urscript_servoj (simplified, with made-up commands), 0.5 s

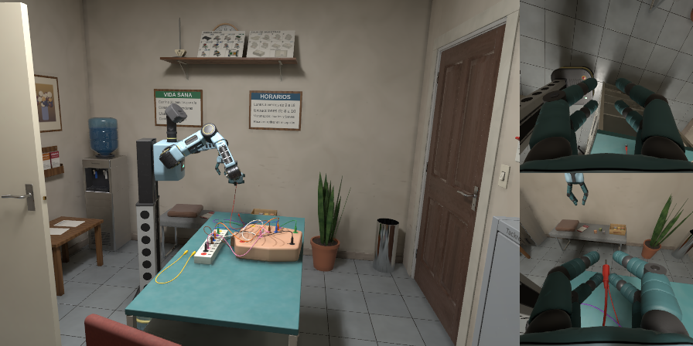R joints 127 -10 142 105 -92 -107 -65, 460 -194 263, 12 92 -38, 99 -12 2, 17, tips 18 -16 131, 19 16 131, -19 10 131, -19 -12 131. L joints 60 78 -52 128 87 -105 -133, 372 319 206, 0 10 -100, 100 -1 0, 24, tips 19 20 131, 19 -20 131, -19 -20 131, -19 21 132. Torso joints 726. Base. Camera 372 -2173 693, 11 98 -19, 99 -11 2
right: servoj([2.2242, -0.1811, 2.4704, 1.8254, -1.6128, -1.8628, -1.1351])
right: rq_move(217)
right: set_thumb([0.018, -0.016, 0.131])
right: set_index([0.019, 0.016, 0.131])
right: set_middle([-0.019, 0.010, 0.131])
right: set_ring([-0.019, -0.012, 0.131])
left: servoj([1.0554, 1.3618, -0.9103, 2.2312, 1.5130, -1.8240, -2.3275])
left: rq_move(201)
left: set_thumb([0.019, 0.020, 0.131])
left: set_index([0.019, -0.020, 0.131])
left: set_middle([-0.019, -0.020, 0.131])
left: set_ring([-0.019, 0.021, 0.132])
set_torso([0.726])
set_base([0.000, 0.000, 0.0000])

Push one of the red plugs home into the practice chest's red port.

right: servoj([2.5339, -0.1376, 2.3603, 1.7965, -1.6106, -1.9284, -0.7704])
right: set_index([0.019, 0.017, 0.131])
right: set_middle([-0.019, -0.003, 0.125])
right: set_ring([-0.020, 0.003, 0.125])
left: servoj([1.0540, 1.3617, -0.9115, 2.2314, 1.5107, -1.8221, -2.3275])
left: set_ring([-0.019, 0.020, 0.132])
set_base([0.000, 0.000, -0.0001])
